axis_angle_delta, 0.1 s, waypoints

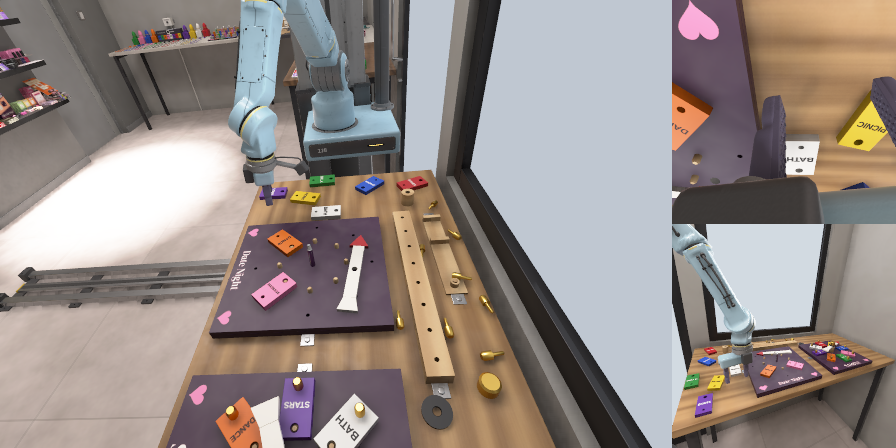R 524 -167 53, 2 -6 -100, -98 -17 -1, 54. Base. Camera 1169 35 471, -78 -6 -62, 1 99 -10

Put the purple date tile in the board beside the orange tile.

position: -3.3 -0.8 -0.2; rotation: 0.28 0.16 -0.95 4.4
base: 0.0 0.1 0.0
